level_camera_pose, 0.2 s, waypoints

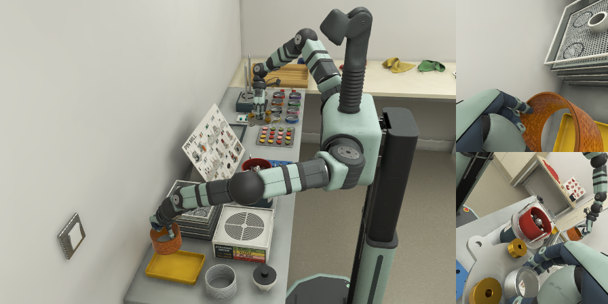R 108 847 1589, 0 100 0, -18 0 -98, 35, tips 13 15 104, 20 62 105, 5 63 105, -9 36 47. L -270 952 964, 0 100 0, 72 0 -70, 49, tips 12 3 104, 13 -81 106, 5 -37 62, -8 -27 57. Base. Camera 1118, -3 55 84, 100 5 0
R527712647500600500482500402035t500500500i500500500m500500500r500500500 L433738491500600500572500430049t500500500i500500500m500500500r500500500 B500500500

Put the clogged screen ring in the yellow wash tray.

R527711647500600500482500402020t503531490i498484496m500485495 L430746488500600500574500433070t500514495i500487496m500500499
